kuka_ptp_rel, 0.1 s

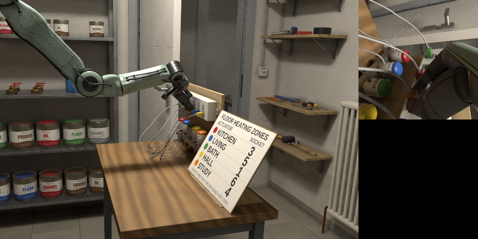R joints 28 35 68 45 -69 -108, 794 -224 222, 61 -25 -75, 44 90 6, 2, tips 22 41 148, 22 70 149, 8 54 76, -14 52 68. Torso joints 752. Base. Camera -440 -1237 504, 74 64 -21, 66 -75 3

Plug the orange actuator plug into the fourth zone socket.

PTP_REL {A1 -0.39, A2 -1.52, A3 3.04, A4 -1.39, A5 0.44, A6 2.55}
GRIP(0.0)
